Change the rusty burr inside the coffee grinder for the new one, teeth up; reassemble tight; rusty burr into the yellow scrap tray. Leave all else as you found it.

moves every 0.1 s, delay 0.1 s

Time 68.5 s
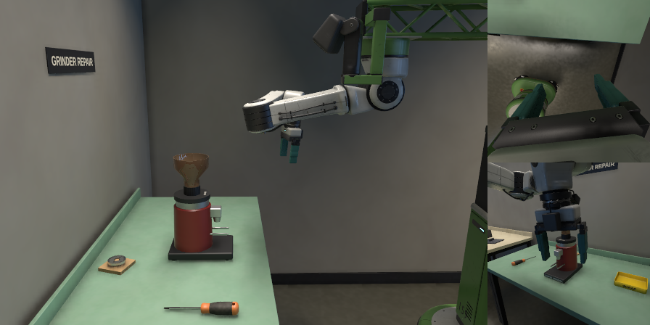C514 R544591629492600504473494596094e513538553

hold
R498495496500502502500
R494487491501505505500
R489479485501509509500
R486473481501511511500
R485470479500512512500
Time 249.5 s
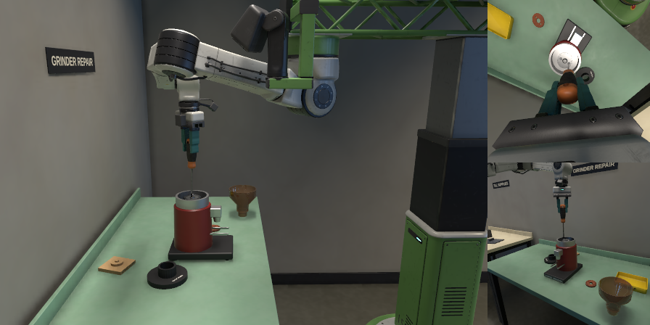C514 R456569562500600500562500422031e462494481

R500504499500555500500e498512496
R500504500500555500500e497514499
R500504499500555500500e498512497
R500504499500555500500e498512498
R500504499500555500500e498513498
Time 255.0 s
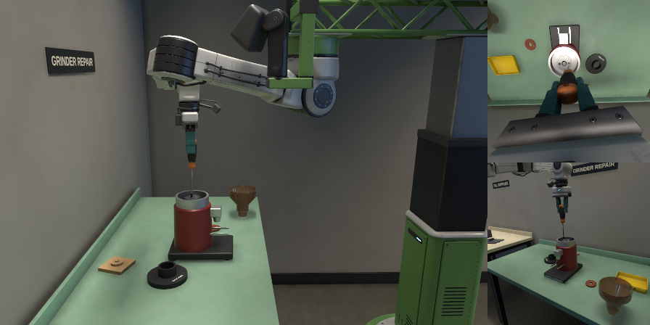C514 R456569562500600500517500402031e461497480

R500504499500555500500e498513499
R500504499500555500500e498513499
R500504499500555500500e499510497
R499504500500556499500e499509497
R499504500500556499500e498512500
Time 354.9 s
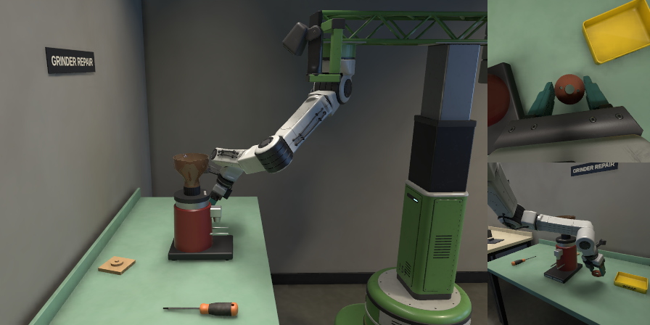C514 R462642623451587507515500599057e522567546

R472496546500508500500
R472497546500508500500
R474499542500508501500
R476502538501507501500
R481507531501506501500
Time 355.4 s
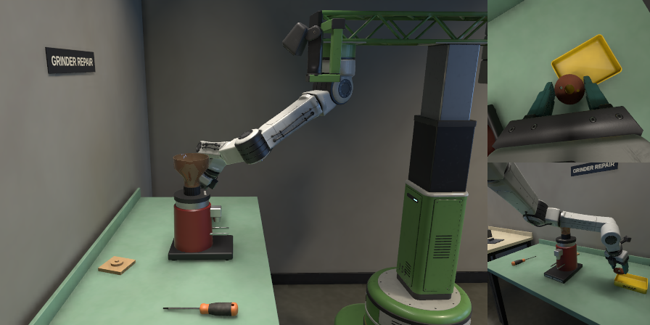C514 R448640645453587513527500596057e506565566

R485512524500505501500
R490514516500504501500
R494513509500503500500
R498508503
R500502501
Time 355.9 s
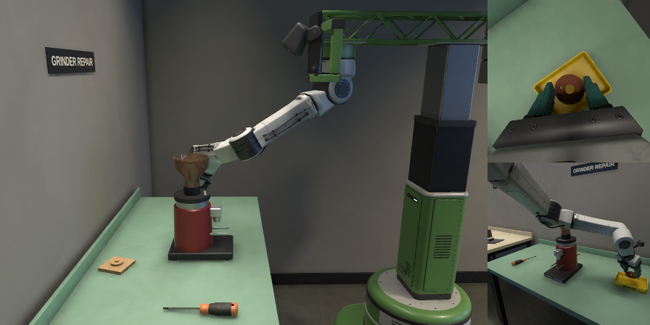C514 R439646659454587518537500593057e502566579

hold
hold
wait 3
R500499499
hold
hold
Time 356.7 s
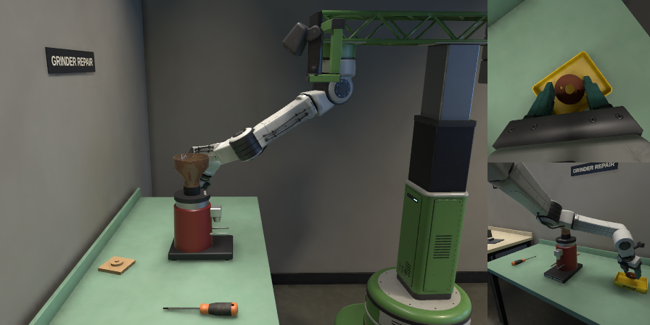C514 R439647659454587518537500593057e502566579

hold
R500508500
R500517500
R501521501
R501520500
R500515500
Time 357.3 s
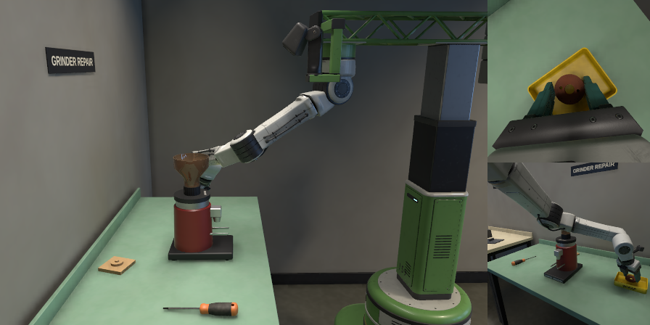C514 R439653659454587518537500593057e503569581

R501511500500500500510
R500505500
R500501500
hold
hold
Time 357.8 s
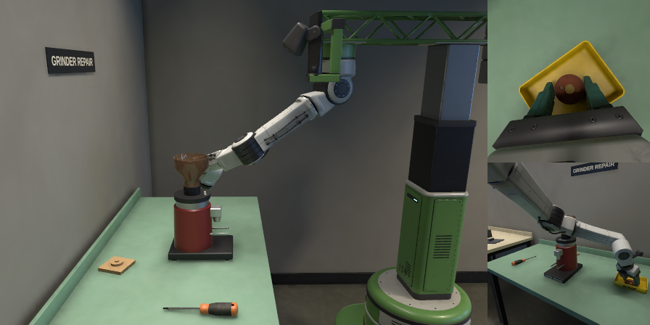C514 R439658659454587518537500593061e504571583

hold
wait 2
R500489500
R501477500500500500528
R503465499
R507459498
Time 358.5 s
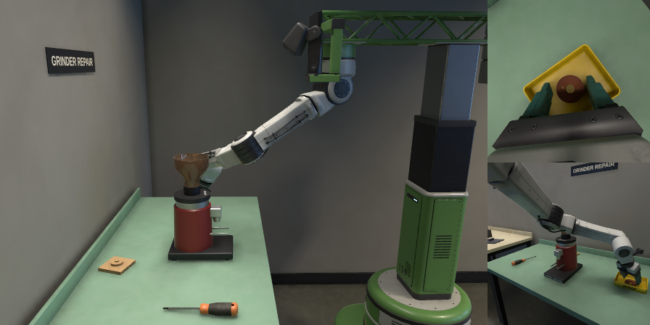C514 R439653659454587518537500593067e503569581

R512457495
R517460493
R519466492
R517472493
R514479495500500500500
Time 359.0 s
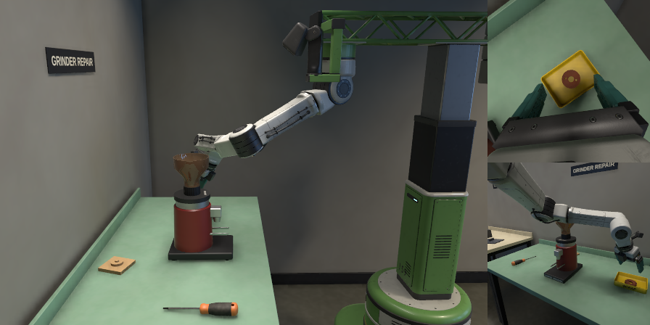C514 R446632656454587518537500593094e502561570

R510485496
R506492498
hold
hold
hold
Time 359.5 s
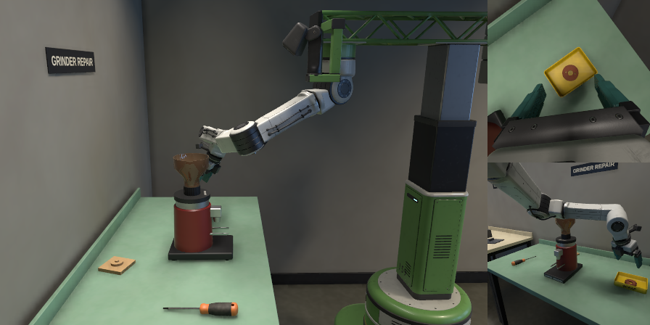C514 R451625654454587519537500593094e503558566

hold
hold
hold
hold
hold
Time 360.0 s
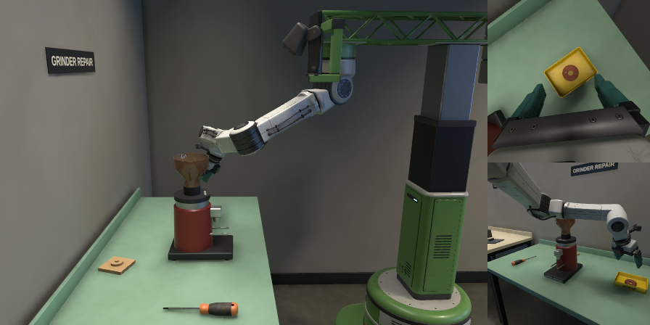C514 R451625654454587518537500593094e503558566

hold
hold
hold
hold
hold
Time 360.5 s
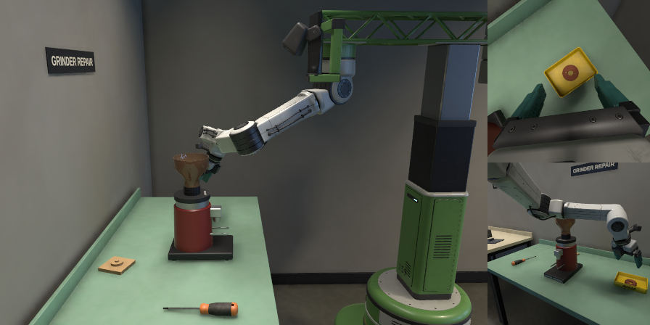C514 R451625654454587518537500593094e503558566

done
